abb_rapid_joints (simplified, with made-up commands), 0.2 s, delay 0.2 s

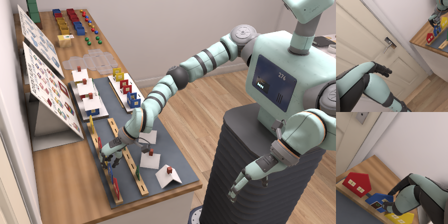R joints 66 16 -51 58 46 -80 83, 651 -50 85, 8 -1 -100, 99 -12 8, 6, tips 12 26 104, 13 53 105, 6 36 62. L joints 69 104 -55 134 98 -74 77, 405 317 285, 0 0 -100, -100 0 0, 81, tips 13 10 103, 18 -89 104, 3 -90 105. Torso joints 318. Base. Camera 813 634 849, -37 -70 -60, -91 41 8
T_ROB_R: MoveAbsJ [66.4,16.0,-51.3,57.6,45.5,-80.1,82.6], v10, fine, tool0;
T_ROB_R: g_MoveTo 6.0;
T_ROB_R: Set_thumb [12.4,25.8,104.2];
T_ROB_R: Set_index [12.8,52.6,105.4];
T_ROB_R: Set_middle [5.6,36.1,61.7];
T_ROB_L: MoveAbsJ [69.3,104.1,-55.5,133.5,98.4,-74.0,77.4], v10, fine, tool0;
T_ROB_L: g_MoveTo 80.6;
T_ROB_L: Set_thumb [12.7,10.3,103.3];
T_ROB_L: Set_index [17.8,-89.0,104.3];
T_ROB_L: Set_middle [3.4,-89.5,105.3];
Set_torso [317.7];
Set_base [0.0,0.0,0.0];

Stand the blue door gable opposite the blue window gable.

T_ROB_R: g_MoveTo 0.0;
T_ROB_R: Set_thumb [12.4,29.8,104.2];
T_ROB_R: Set_index [13.9,45.7,105.5];
T_ROB_R: Set_middle [5.6,35.7,61.5];
Set_base [0.1,0.0,0.0];
